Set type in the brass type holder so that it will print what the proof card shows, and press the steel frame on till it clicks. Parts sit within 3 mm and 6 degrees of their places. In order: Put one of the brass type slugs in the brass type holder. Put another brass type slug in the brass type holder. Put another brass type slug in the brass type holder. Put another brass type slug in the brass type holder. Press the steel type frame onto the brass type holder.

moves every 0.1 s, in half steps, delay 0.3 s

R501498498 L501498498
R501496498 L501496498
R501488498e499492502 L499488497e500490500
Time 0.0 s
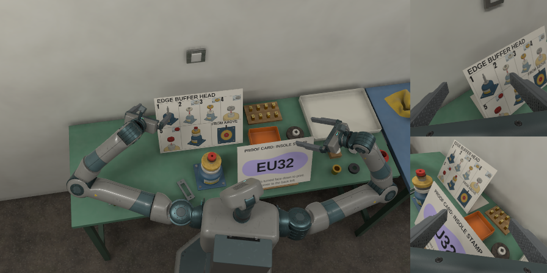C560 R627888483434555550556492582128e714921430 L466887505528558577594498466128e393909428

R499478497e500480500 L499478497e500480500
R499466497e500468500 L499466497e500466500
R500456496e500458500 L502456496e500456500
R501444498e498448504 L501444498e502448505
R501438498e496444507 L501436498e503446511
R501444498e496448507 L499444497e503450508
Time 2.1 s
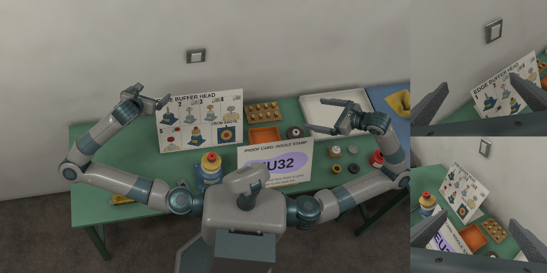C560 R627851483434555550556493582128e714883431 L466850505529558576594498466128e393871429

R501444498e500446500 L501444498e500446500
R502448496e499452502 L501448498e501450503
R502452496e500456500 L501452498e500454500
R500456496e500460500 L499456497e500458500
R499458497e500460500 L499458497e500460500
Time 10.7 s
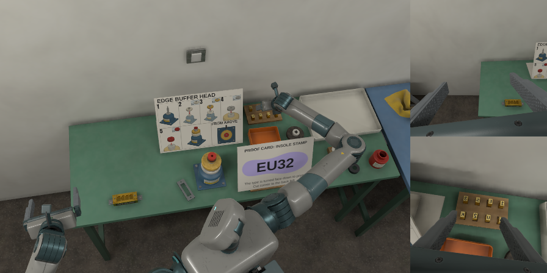C560 R598933543491587549598500517090e665869450 L394827381476558578595498531128e383849275

R483514521500500500460
R464530542499500498460
R450552560497500499460
R447564568497500499482
R451570562497502499500
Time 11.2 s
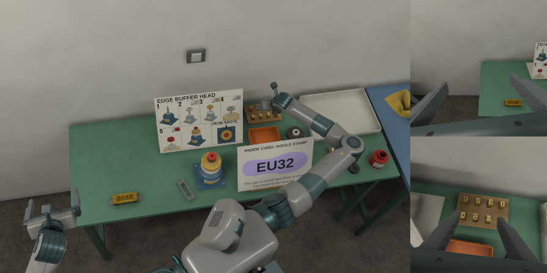C560 R596935546491587549598500517050e662873453 L394827380475558578595498531128e383849275

R455566556
R463556545499500498500
R472546535
R483528521
hold
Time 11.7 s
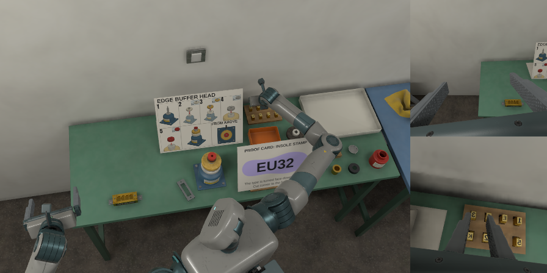C560 R586949559492588546599500517032e646890463 L394827381476558578595498531128e383849275

R499500503
hold
hold
R502520499501502502500
R502538499501502502497
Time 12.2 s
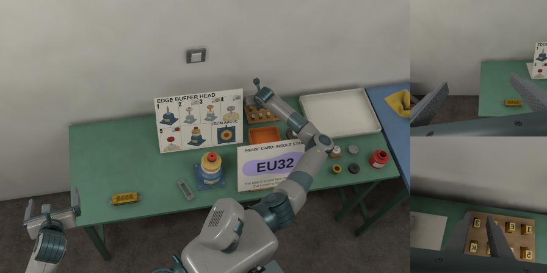C560 R583953562492588546598500517032e642893464 L394827381476558578595498531128e383849275

R501544497
R501534497500500500500
R501522497
hold
hold
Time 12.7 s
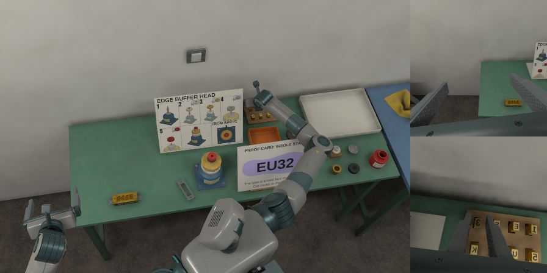C560 R583960562492588546599500517029e641895464 L394827381476558578595498531128e383849275

hold
R501498497500500500479
hold
hold
hold
R502488499
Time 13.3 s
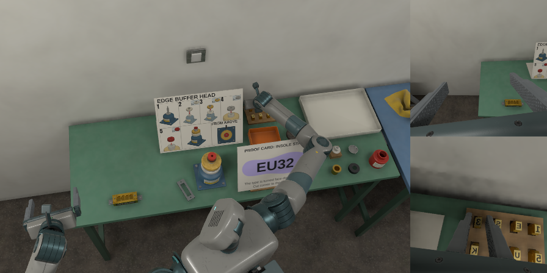C560 R583961562492588546599500517013e641896464 L394827381476558578595498531128e383849275

R502468499
R504442500500498500500
R509422505500492500500
R511404510500488500500
R508388518501484502500
R496374521501484502500
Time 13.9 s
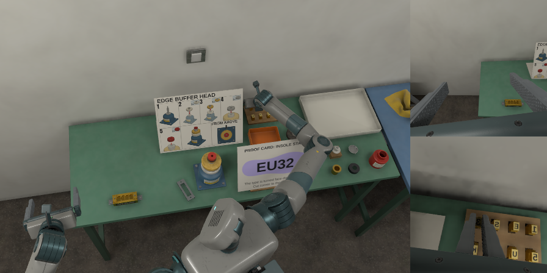C560 R584955562492588546598500517013e642893464 L394827381476558578595498531128e383849275

R479370522500488500500
R460374518499492498500
R443384510
R433398502500500500500
R425410490500502500500
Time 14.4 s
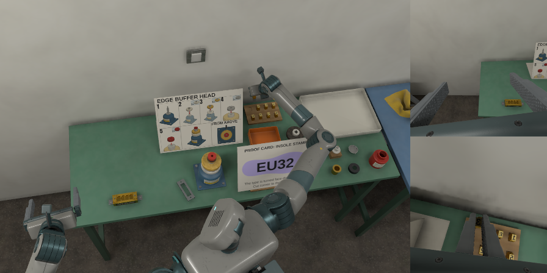C560 R583931567487588545596501527013e640885469 L394827381475558578595499531128e383849275

R419422482500504500500
R413430473500504500500
R404436467
R394438460500502500500
R389442454503500501500
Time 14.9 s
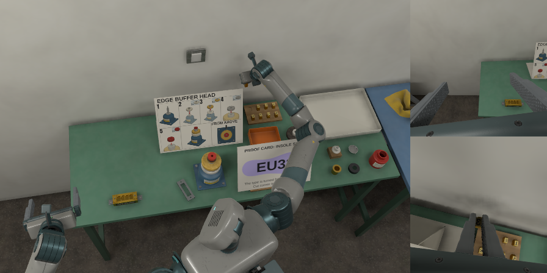C560 R567910566487589545596500527013e627881477 L394827381475558578595498531128e383849275

R386444446503498501500
R387448439505494502500
R389452434505490502500
R392460426505488502500
R392470422505486502500
